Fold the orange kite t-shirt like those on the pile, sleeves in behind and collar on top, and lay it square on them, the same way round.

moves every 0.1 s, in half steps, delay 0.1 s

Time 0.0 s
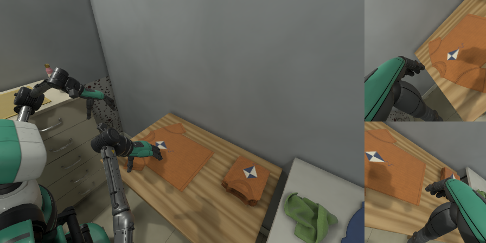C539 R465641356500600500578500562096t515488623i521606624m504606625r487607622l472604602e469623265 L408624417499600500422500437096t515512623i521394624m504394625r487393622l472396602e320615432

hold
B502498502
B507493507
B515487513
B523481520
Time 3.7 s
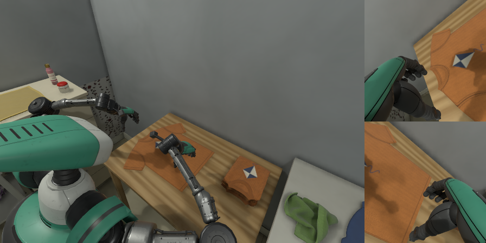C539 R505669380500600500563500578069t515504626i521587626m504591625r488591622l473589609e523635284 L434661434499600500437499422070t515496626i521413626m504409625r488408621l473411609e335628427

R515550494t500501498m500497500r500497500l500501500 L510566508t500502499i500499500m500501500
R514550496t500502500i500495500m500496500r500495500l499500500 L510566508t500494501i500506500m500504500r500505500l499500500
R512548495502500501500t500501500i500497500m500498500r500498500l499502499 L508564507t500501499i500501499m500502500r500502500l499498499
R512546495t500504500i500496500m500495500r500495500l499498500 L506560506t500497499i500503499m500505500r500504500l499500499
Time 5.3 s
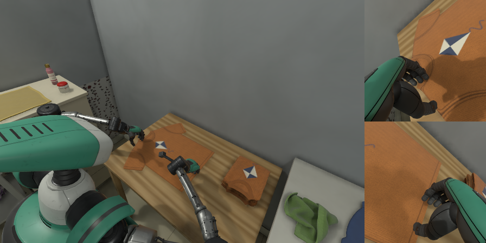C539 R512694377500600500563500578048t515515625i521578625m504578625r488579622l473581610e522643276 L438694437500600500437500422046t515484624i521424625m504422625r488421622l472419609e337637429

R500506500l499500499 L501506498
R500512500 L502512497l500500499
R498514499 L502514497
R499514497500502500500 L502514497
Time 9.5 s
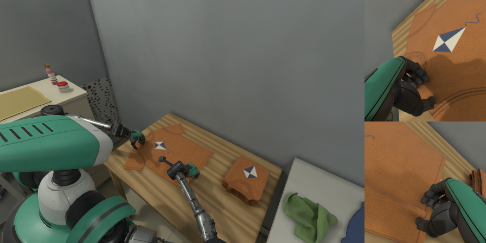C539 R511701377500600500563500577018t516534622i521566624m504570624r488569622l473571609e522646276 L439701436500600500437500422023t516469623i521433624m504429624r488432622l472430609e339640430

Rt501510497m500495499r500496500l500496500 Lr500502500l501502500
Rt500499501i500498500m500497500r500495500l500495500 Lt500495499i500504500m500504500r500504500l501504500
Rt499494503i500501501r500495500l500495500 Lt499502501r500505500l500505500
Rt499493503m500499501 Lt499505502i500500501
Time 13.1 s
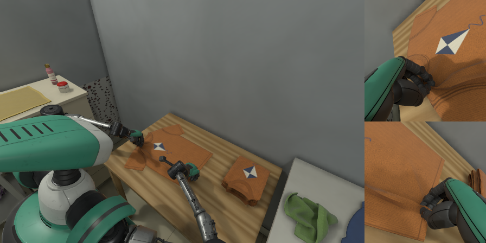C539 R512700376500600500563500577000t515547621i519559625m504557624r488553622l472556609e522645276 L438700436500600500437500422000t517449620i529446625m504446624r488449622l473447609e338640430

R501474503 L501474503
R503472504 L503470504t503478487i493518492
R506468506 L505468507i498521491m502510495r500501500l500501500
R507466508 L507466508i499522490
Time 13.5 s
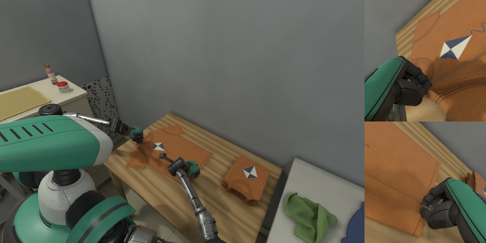C539 R512694377500600500563500577000t515547621i519559625m504557624r488553622l472556609e522644276 L439694437500600500437500422000t513447619i521443626m503444625r488450622l473448609e338638430

R509464509 L507464508
R508460511 L509462509e506482501
R509458512 L511458513e511480501
R513458514 L513458514e508482502
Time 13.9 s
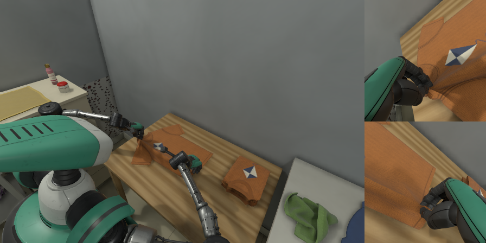C539 R514687379500600500563500577000t515547621i519559625m504557624r488553622l472556609e523642278 L441687439500600500437500422000t514447619i522444626m504444626r488451622l473449609e339636430

R514458517 L514458517
R514458519 L514458519
R516456520e503484520 L516456520
R518458521e502480522 L518458521
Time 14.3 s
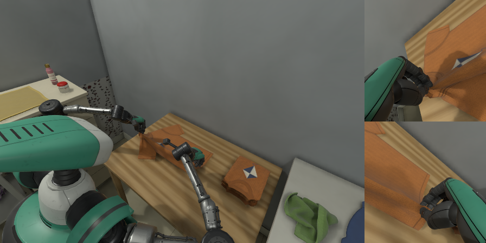C539 R517678383500600500563500577000t515547621i519559625m504557624r488553622l472556609e523640281 L444678443500600500437500422000t514447619i522444626m504444626r488451622l473449609e342632430

R518460521 L520460522
R520462522 L521462523
R520462525 L520464525
R521464528 L520464525
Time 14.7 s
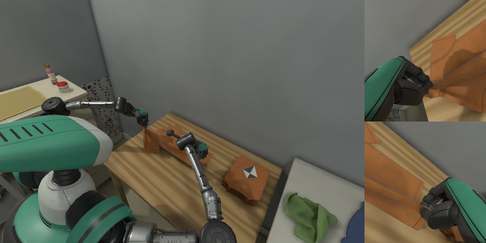C539 R521669388500600500563500577000t515547621i519559625m504557624r488553622l472556609e524637286 L448670448500600500437500422000t514447619i522444626m504444626r488451622l473449609e346629431

R522466526 L522464526
R520466525 L520466525
R519468524 L521470523
R520472522 L520472522
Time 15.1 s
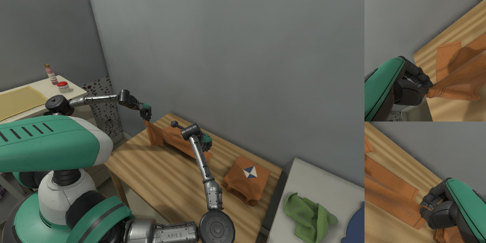C539 R526661395500600500563500577000t515547621i519559625m504557624r488553622l472556609e524634294 L453662454500600500437500422000t514447619i522444626m504444626r488451622l473449609e353627432

R518476521 L518474521
R514478517 L515478518e516484500
R511482513 L511482513
R508486511 L508486511
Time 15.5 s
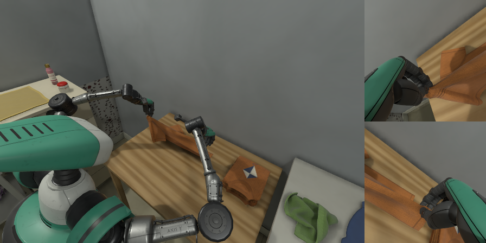C539 R530657399500600500563500577000t515547621i519559625m504557624r488553622l472556609e523632298 L456657458500600500437500422000t514447619i522444626m504444626r488451622l473449609e357624432

R505492507 L505492507
hold
hold
hold
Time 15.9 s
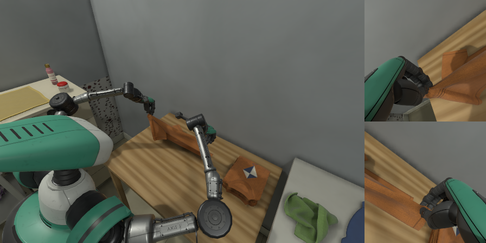C539 R530656400500600500563500577000t515547621i519559625m504557624r488553622l472556609e523632299 L457656459500600500437500422000t514447619i522444626m504444626r488451622l473449609e357624432

hold
R501498498500498500500
hold
hold
hold
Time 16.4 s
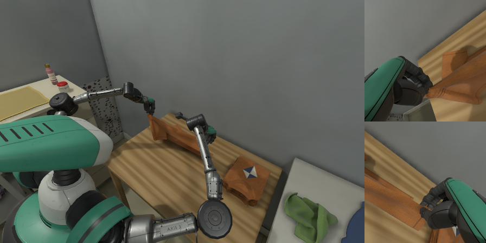C539 R531656399500600500563500578000t515547621i519559625m504557624r488553622l472556609e523632299 L457656459500600500437500422000t514447619i522444626m504444626r488451622l473449609e357624432

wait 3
R503508504504500497500 L503506504504502497500
R506516510507500495500 L507514508506502494500
R511524513511500492500e501506489 L509524512509500491500
R511530513513502489500 L511530513513498489500
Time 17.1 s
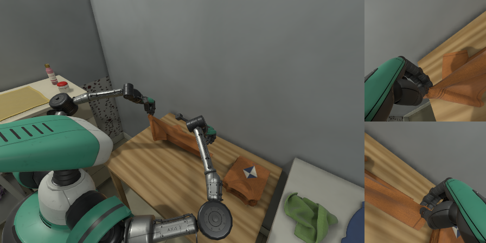C539 R531658401503600503563496578000t515547621i519559625m504556624r488553622l472556609e523633298 L458658460503600503437504423000t514447619i522444626m504444626r488451622l473449609e356625432

R511532513514502487500 L511534513514500487500
R509536512516500488500 L509536512514500487500
R509536509516500488500 L506536510514500487500
R504536505514500487500 L504536505514500487500
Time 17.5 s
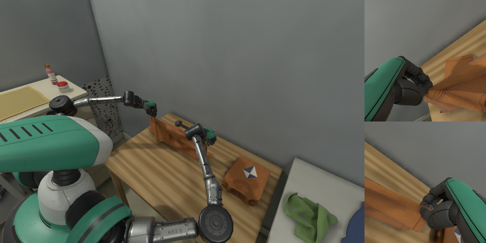C539 R534666404511598514562482576000t515547621i519559625m504556624r488553622l472556609e524637294 L461666464511598513438517424000t514447619i522444626m504444626r488451622l473449609e354630433

R500532500513500489500 L501532498513500489500
R497530494512500491500 L496530495512500491500
R491526488512500491500 L492526489512500491500
R488522484511500492500 L486524483509498491500
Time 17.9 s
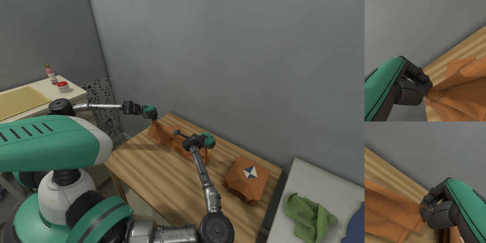C539 R534673404519595523560470574000t515547621i519559625m504556624r488553622l472556609e524641290 L461673464519596523440529426000t514447619i522444626m504444626r488451622l473449609e350634433

R486518481 L483518481506498494500
R482516479501500498500m501493497 L481514480
R481512476 L480512478
R481512476 L480512478e484500496
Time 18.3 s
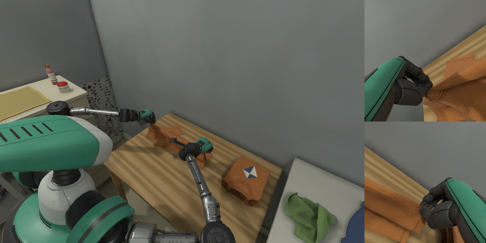C539 R531676400522594527559466573000t515547621i519559625m504556624r488553622l472556609e524643285 L458676460522594527441535427000t514447619i522444626m504444626r488451622l473449609e346636432

R481510476 L480512478e484498496
R480510478e498498478 L479510477
R480510478e497496480 L480510475
R480510478 L480510475
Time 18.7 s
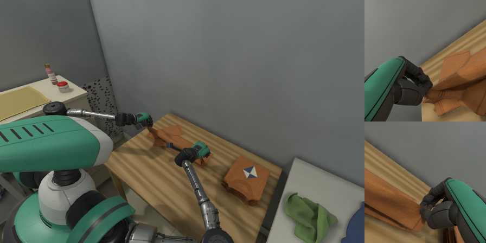C539 R527679395522594527559466573000t515547621i519559625m505556624r488553622l472556609e523643281 L454679455522594527441535427000t514447619i522444626m504444626r488451622l473449609e342636431

R480514475 L480514478
R481514476 L480514478
R481514476 L480514478499500502500
R482514479 L483514477
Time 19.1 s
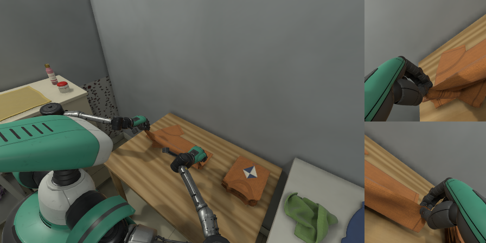C539 R523681391522594527559466573000t515547621i519559625m505556624r488553622l472556609e523644277 L450681450522594526441534427000t514447619i522444626m504444626r488451622l473449609e339637430

R487510486 L488510484
hold
hold
hold
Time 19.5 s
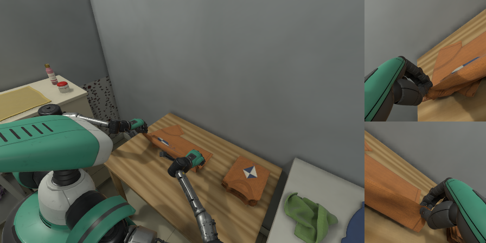C539 R521684388522594526559466573000t515547621i519559625m505556624r488553622l472556609e522645275 L447684447522594526441534427000t514447619i522444626m504444626r488451622l473449609e337638429

hold
L500498500
hold
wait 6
B494500500
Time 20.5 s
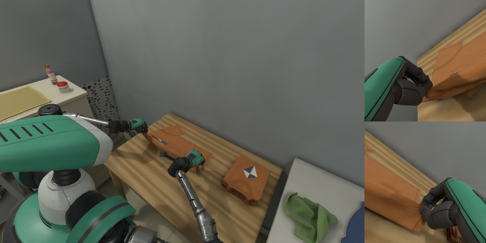C539 R521683388521594526559466573000t515547621i519559625m505556624r488553622l472556609e522645275 L448683447521594526441534427000t514447619i522444626m504444626r488451622l473449609e338638429

B480500500
B464500500
B453500500
B452500500
